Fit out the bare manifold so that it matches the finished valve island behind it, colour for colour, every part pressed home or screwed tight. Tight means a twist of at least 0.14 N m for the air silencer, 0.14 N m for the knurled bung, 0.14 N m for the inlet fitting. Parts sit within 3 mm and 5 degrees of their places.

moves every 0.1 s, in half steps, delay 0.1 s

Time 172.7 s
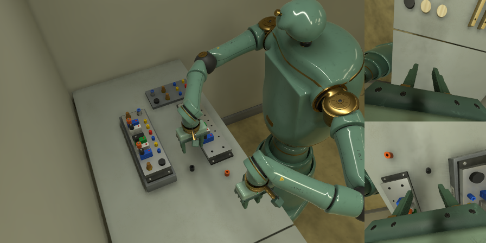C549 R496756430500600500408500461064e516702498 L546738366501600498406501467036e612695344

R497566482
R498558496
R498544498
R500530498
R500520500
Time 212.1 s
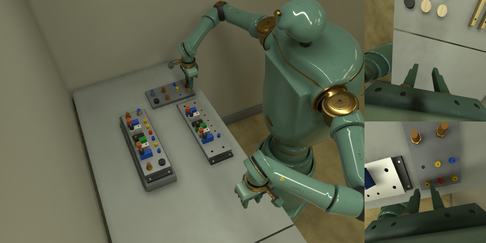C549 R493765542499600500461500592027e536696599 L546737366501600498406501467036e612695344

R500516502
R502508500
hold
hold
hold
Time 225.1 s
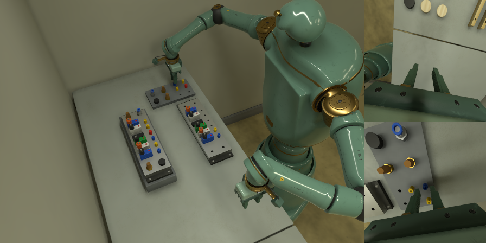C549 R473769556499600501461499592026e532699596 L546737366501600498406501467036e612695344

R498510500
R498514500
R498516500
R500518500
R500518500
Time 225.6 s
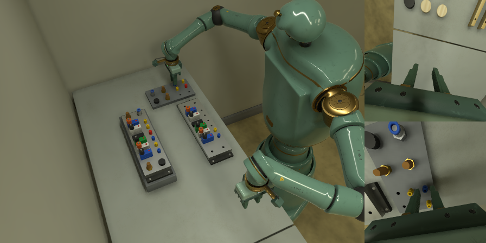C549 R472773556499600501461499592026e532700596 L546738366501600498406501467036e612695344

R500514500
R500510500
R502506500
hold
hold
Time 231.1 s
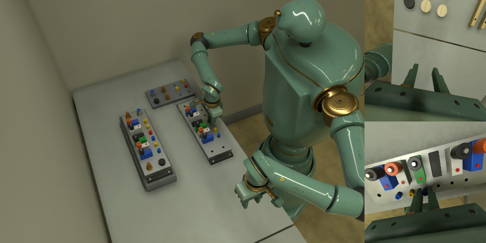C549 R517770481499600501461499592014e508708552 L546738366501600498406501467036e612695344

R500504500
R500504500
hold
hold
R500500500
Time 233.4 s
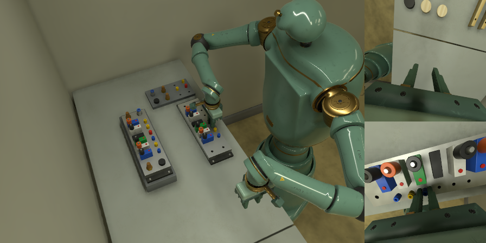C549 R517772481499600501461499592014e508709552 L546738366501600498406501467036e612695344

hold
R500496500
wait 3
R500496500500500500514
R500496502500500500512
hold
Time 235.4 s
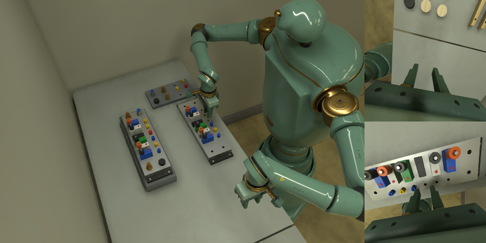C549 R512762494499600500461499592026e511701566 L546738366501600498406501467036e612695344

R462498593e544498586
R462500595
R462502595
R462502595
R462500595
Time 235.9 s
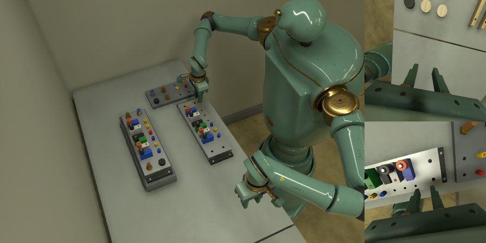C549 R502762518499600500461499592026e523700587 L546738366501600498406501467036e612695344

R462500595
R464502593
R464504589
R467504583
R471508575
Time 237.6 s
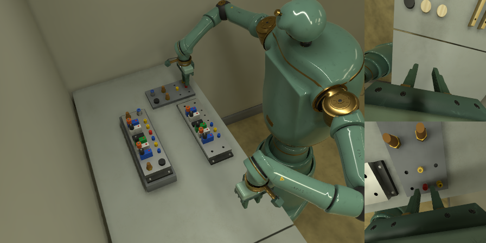C549 R488770552499600501461499592026e539697601 L546737366501600498406501467036e612695344

R500514500
R500516500
R500518502
R500516502
R500516500
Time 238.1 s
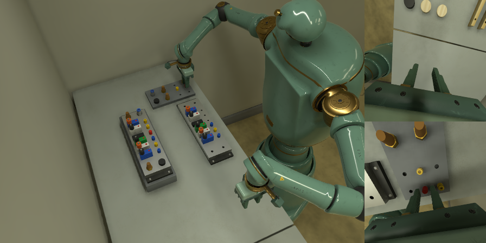C549 R488774552499600501461499592026e538698601 L546738366501600498406501467036e612695344

R500512498
R500506500
hold
hold
hold
R500500500500500500474
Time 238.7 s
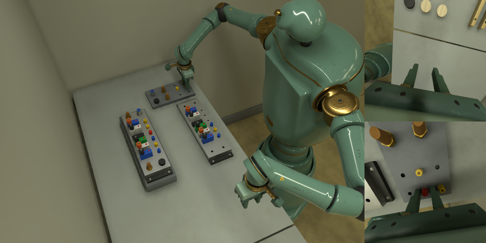C549 R488776552499600501461499592026e538699601 L546737366501600498406501467036e612695344

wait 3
R500498500
hold
hold
R502494500
R502486500
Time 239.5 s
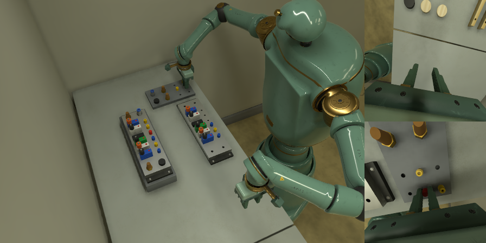C549 R487776552499600501461499592014e538699601 L546738366501600498406501467036e612695344

R502474498
R502466498
R504456496
R506448488
R515452467
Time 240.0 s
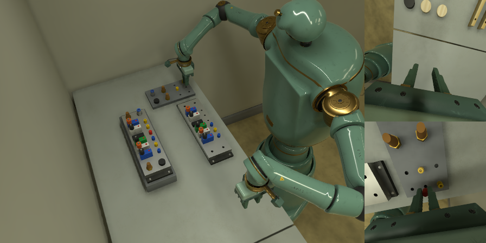C549 R488767551499600501461499592014e539696602 L546738366501600498406501467036e612695344

R526462445
R535478423
R538490411
R540498404
R542500402e446510450
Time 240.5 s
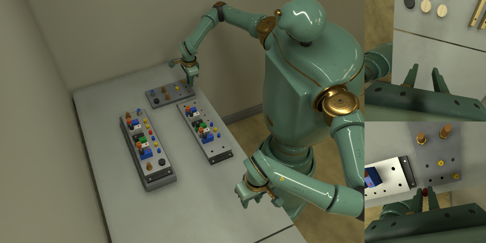C549 R496760534499600501461498592014e531698595 L546738366501600498406501467036e612695344

R544500400
R542500402
R542498402
R542498404
R536500413
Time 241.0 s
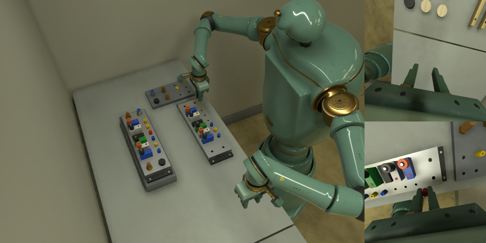C549 R507760508499600501461498592014e516700577 L546737366501600498406501467036e612695344

R531504423
R527510437
R522516447
R513524467
R505528486
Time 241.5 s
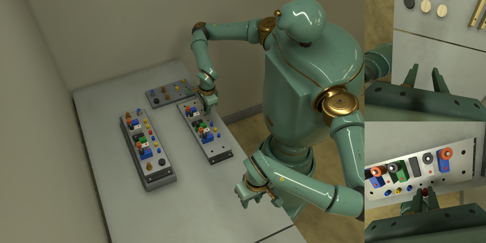C549 R514763490499600501461499592014e510704561 L546738366501600498406501467036e612695344

R502524498
R500516500
R500506500
hold
hold
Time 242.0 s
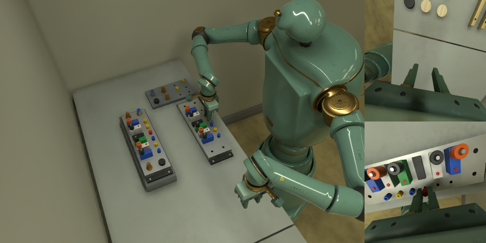C549 R514768489499600501461499592014e510706561 L546738366501600498406501467036e612695344

hold
R500500500
R500502500
hold
R500502500
R502504500
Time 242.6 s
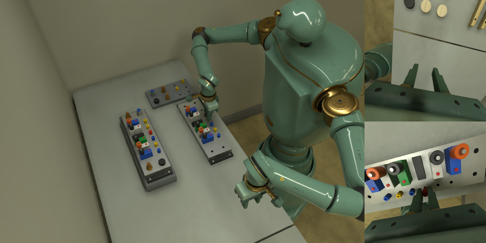C549 R514768489499600501461499592014e510706561 L546738366501600498406501467036e612695344

R502504500
R502502500
R500502500
R502504500
R502504500
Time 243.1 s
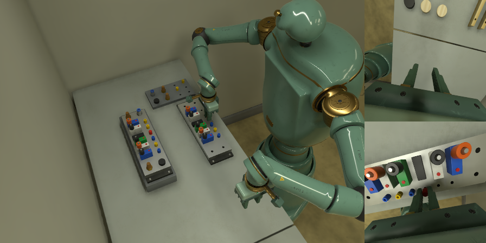C549 R514770489499600501461499592014e510707561 L546738366501600498406501467036e612695344

R502504500
R500504500
R502506500
R502506500
hold
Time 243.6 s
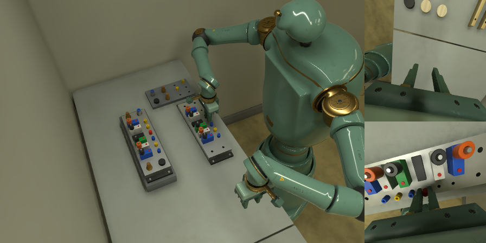C549 R514771489499600501461499592014e510708561 L546738366501600498406501467036e612695344

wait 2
R502502500
R502504500
R502504500
R502504500
R502506500
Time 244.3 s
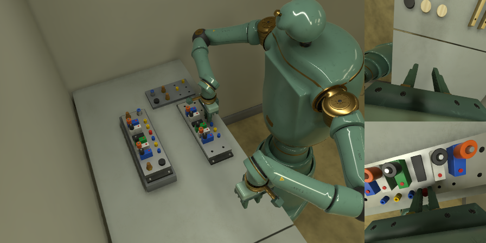C549 R514772489499600501461499592014e511709561 L546738366501600498406501467036e612695344

R500506498
R500506500
R502508498
hold
R502508500
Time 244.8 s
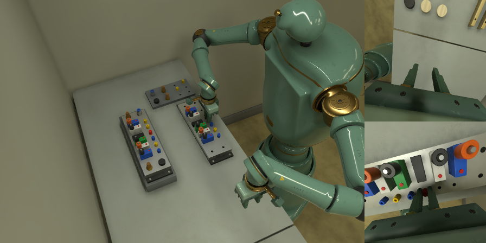C549 R514772489499600501461499592014e511709561 L546737366501600498406501467036e612695344

hold
hold
R502506500
R502504500
R502500500
R502498500
R502496500
hold
hold
R504494500
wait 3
R504494500500500500514
R504494500500500500512
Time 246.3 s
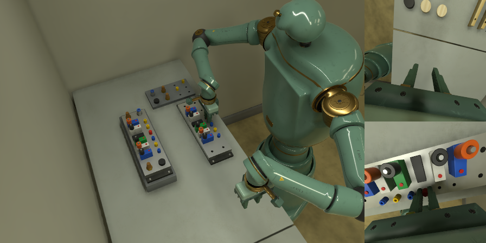C549 R514772489499600501461499592014e511709561 L546738366501600498406501467036e612695344

hold
R500500502
hold
hold
hold
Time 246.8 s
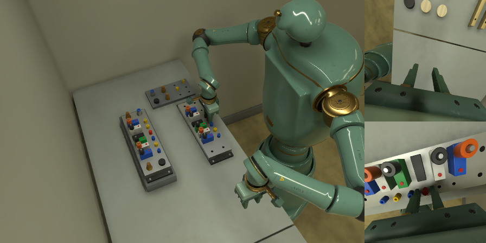C549 R514772489499600501461499592026e511709561 L546738366501600498406501467036e612695344

R500492500
R500484500
R500474500
R500464504
R491460520
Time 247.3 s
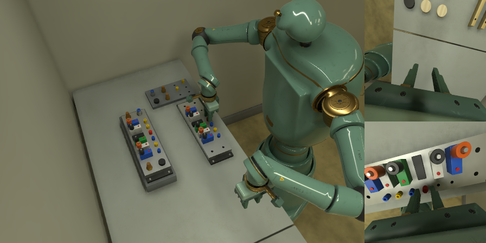C549 R514767489499600501461499592026e510705561 L546738366501600498406501467036e612695344

R482464541e512480543
R473476565
R467490583
R464498593
R462500597
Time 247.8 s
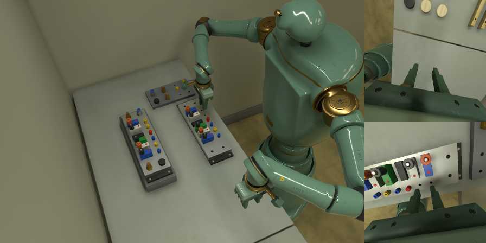C549 R507762506499600500461499592026e517701578 L546738366501600498406501467036e612695344

R462500599
R462502599
R460502594
R460504592
R462504593
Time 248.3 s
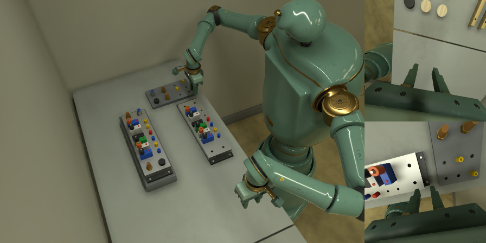C549 R496762532499600500461499592026e531698595 L546738366501600498406501467036e612695344

R464502595
R464502591
R464504587
R469508575
R475512563
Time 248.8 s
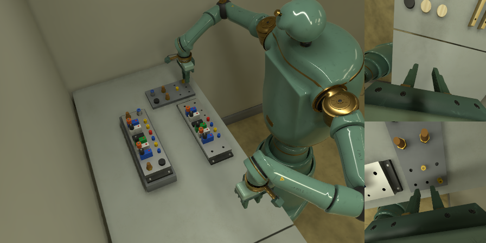C549 R487764554499600500461499592026e540695603 L546738366501600498406501467036e612695344

R484518543
R491524528
R497522514
R500516504
R500508500
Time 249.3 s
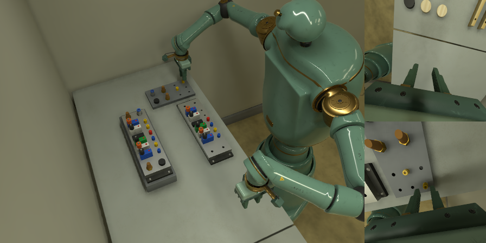C549 R484769561499600500461499592026e541695603 L546738366501600498406501467036e612695344

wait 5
R502500498
hold
hold
hold
R500504502
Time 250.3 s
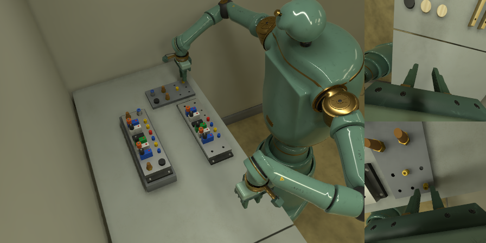C549 R484770561499600501461499592026e541696603 L546738366501600498406501467036e612695344

R498508502
R498512502
R500514502
R500514502
R500514502
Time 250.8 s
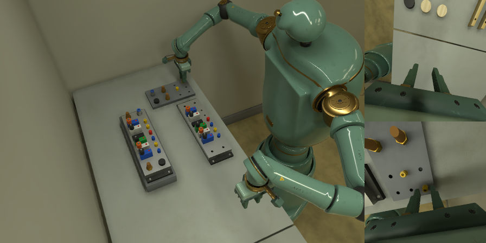C549 R484773561499600501461499592026e541697603 L546738366501600498406501467036e612695344

R500512500
R500510500
R500506500
hold
hold
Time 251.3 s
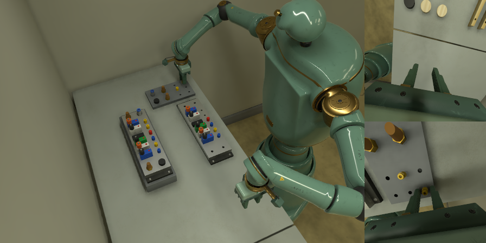C549 R484775561499600501461499592026e540697602 L546738366501600498406501467036e612695344

hold
R500498500500500500474
hold
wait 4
R502494500
R502486500
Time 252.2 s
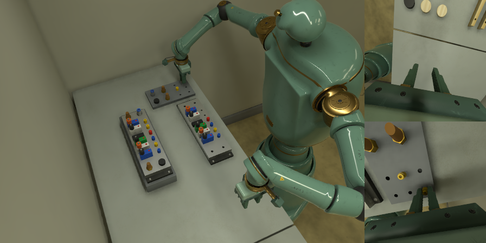C549 R484775561499600501461499592014e540697602 L546738366501600498406501467036e612695344

R500474500
R500464500
R500454496
R505448486
R517454465
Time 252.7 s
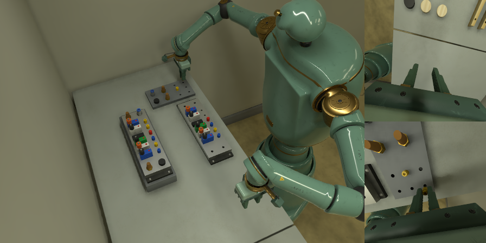C549 R484766561499600501461499592014e541695603 L546737366501600498406501467036e612695344

R528466441
R537482419
R540494408
R540500402
R542500400e452510460
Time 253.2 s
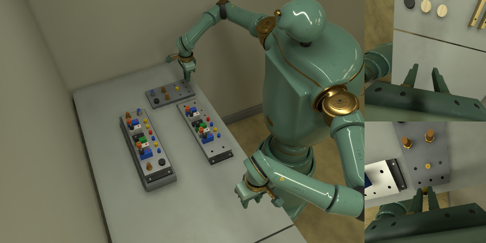C549 R491760545499600501461499592014e537696601 L546738366501600498406501467036e612695344

R542498400
R538498403
R540500406
R540498406
R538498411
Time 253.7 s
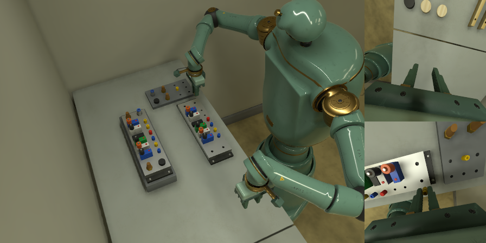C549 R503760517499600501461499592014e521700584 L546738366501600498406501467036e612695344

R533504419
R529510431
R524516445
R517524467
R511530484
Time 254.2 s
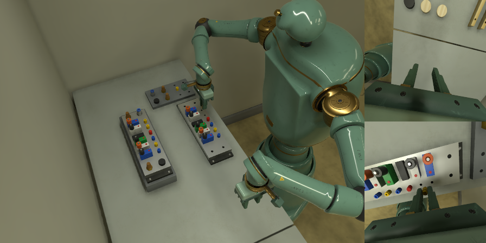C549 R510762500499600501461499592014e514702572 L546738366501600498406501467036e612695344

R504526496
R500516498
R500506500
hold
hold
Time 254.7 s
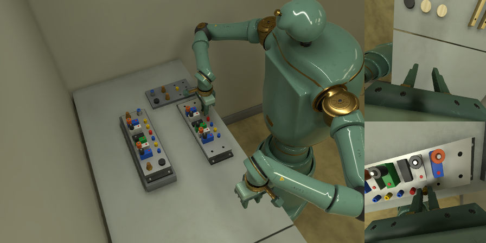C549 R511768497499600501461499592014e513706569 L546738366501600498406501467036e612695344

hold
R500500500
R500502500
R500502502
R500502502
R500502502
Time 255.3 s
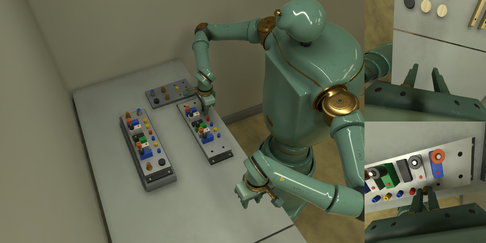C549 R511768498499600501461499592014e514706570 L546738366501600498406501467036e612695344

hold
R500502502
R500502502
R500504500
R502504500
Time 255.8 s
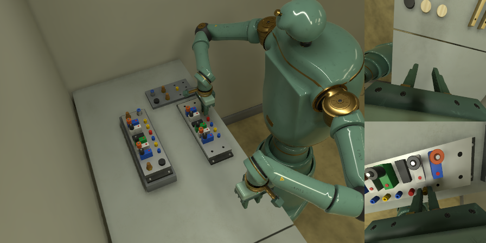C549 R510769498499600501461499592014e514707570 L546737366501600498406501467036e612695344

R502504500
R500504500
R500506500
R500506502
hold
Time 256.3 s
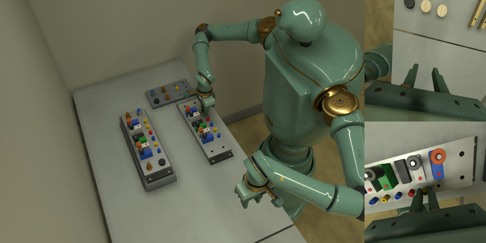C549 R511771498499600501461499592014e514708570 L546738366501600498406501467036e612695344

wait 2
R500502500
R500504500
R500506500
R500506500
R502506502
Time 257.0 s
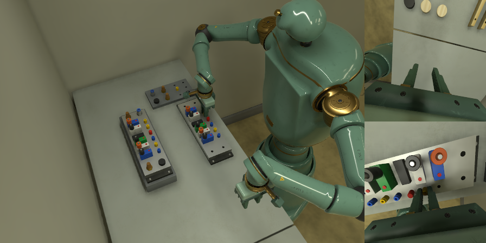C549 R510771498499600501461499592014e514708570 L546738366501600498406501467036e612695344

R500506502
R500508502
R500510502
R500512500
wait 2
R500508502
R502506502
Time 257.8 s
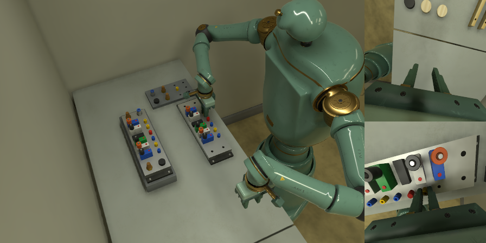C549 R511772498499600501461499592014e514708569 L547738366501600498406501467036e612695344

R502502502
R502498500
hold
R500496500
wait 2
R500494502
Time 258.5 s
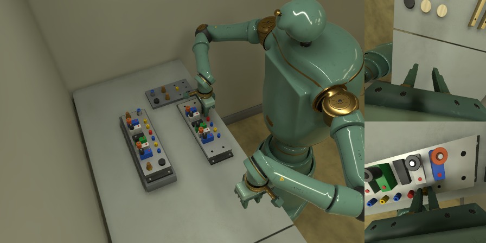C549 R511772498499600501461499592014e514708569 L546737366501600498406501467036e612695344

hold
hold
hold
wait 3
R500502502
hold
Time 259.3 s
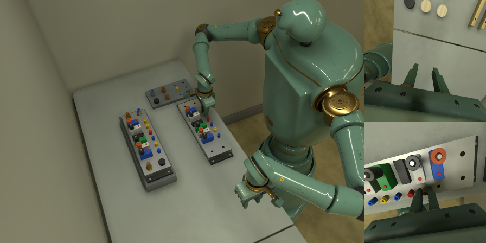C549 R510771498499600500461499592014e514708570 L546738366501600498406501467036e612695344

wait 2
R500496502
R500492502
R500488502
R500488502
R500488502
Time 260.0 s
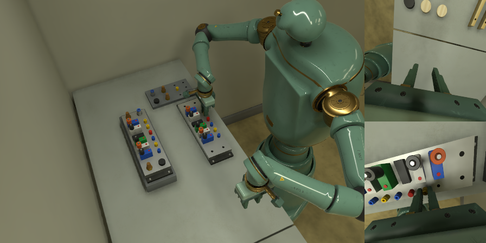C549 R510770498499600500461499592014e514707570 L546738366501600498406501467036e612695344

R500488502
R500490500
hold
hold
R502498500
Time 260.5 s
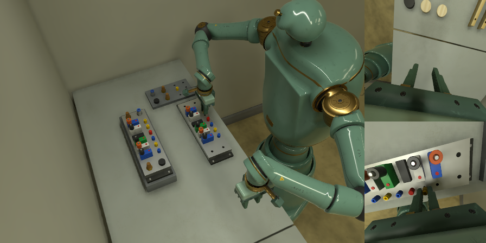C549 R510768498499600501461499592014e514706570 L546738366501600498406501467036e612695344

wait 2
R500502500
R500504500
R502504500
R502504500
R502504500
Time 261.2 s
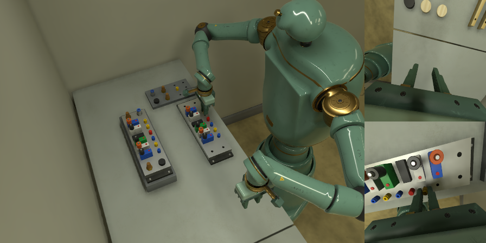C549 R510769498499600501461499592014e514706570 L546738366501600498406501467036e612695344

R502504500
R500504500
R500504500
hold
hold
